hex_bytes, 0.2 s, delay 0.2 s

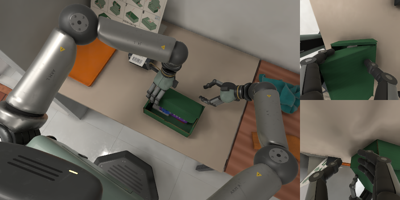R 286 867 373, -68 68 26, -19 18 -97, 39, tips 0 -29 145, 23 27 146, 0 27 146, -23 28 147. L 63 810 347, -14 98 -17, 64 22 73, 81, tips 0 46 145, 23 -47 147, 0 -52 147, -23 -48 146. Base. Camera 942, 2 93 36, 100 -2 0

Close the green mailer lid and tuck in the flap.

85490B70380784287CB168008008008008008008008008008008008008008008008008008007A9800800800800800800800800800800800800800800800
